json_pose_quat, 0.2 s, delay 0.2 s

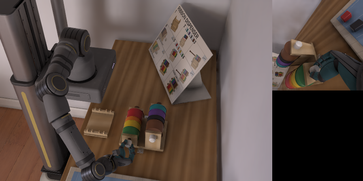R 324 -263 37, 0 100 -3, 65 -3 -76, 17, tips 13 23 104, 18 53 105, 4 53 105. Base. Camera 481 -948 1024, -13 70 -70, 98 18 0
{"arm": {"position": [0.324, -0.263, 0.037], "rotation": [0.652, -0.675, -0.247, -0.240], "gripper": 0.017, "thumb": [0.013, 0.023, 0.104], "index": [0.018, 0.053, 0.105], "middle": [0.004, 0.053, 0.105]}, "base": [0.000, 0.000, 0.000]}

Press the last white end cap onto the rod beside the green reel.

{"arm": {"position": [0.323, -0.262, 0.037], "rotation": [0.653, -0.675, -0.246, -0.240], "gripper": 0.001, "thumb": [0.014, 0.042, 0.098], "index": [0.017, 0.040, 0.101], "middle": [0.004, 0.045, 0.102]}}
